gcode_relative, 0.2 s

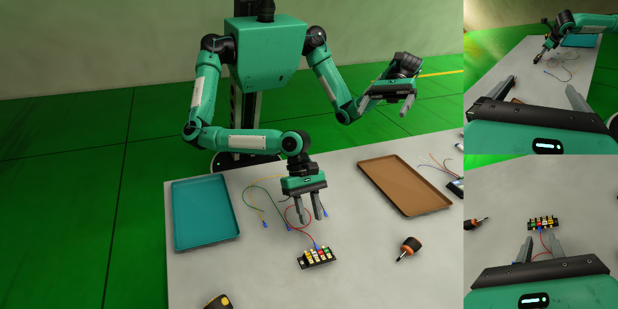R 823 -186 89, 70 -1 -72, -4 -100 -2, 35. L 637 146 249, 49 -76 -43, -85 -32 -41, 110. Camera 1055 -495 622, -69 24 -68, 32 95 1

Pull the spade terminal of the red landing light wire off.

T1 G91 G1 X6.4 Y4.7 Z-0.3 A-0.9 B0.3 C-1.5 S34.5
